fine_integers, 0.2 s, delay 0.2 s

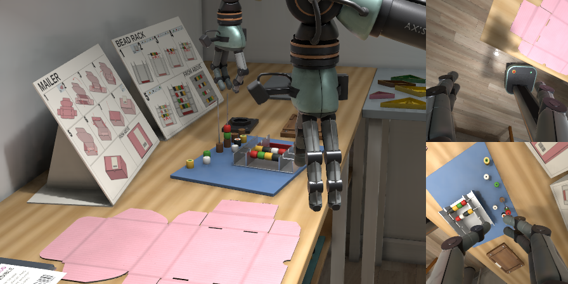R 415 -461 181, 0 0 -100, 54 -84 0, 21, tips 0 -19 146, 12 18 147, -12 19 147. L 396 362 262, 0 0 -100, 0 -100 0, 126, tips 0 75 145, 12 -74 147, -12 -74 147. Base. Camera 586 1206 599, -7 -95 -32, -100 8 -2
41513,-46124,18102,30151,8810,-9,2082,0,-1943,14559,1152,1839,14660,-1151,1860,14678,39566,36212,26197,-31415,1,31,12610,0,7515,14544,1152,-7408,14653,-1151,-7409,14653,0,0,0

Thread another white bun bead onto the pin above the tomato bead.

44823,-39551,12508,27997,14206,-6,2089,0,-1867,14554,1152,1801,14660,-1151,1883,14682,39602,36313,26151,-31422,1,31,12610,0,7515,14544,1151,-7410,14652,-1152,-7410,14652,-2,-3,1
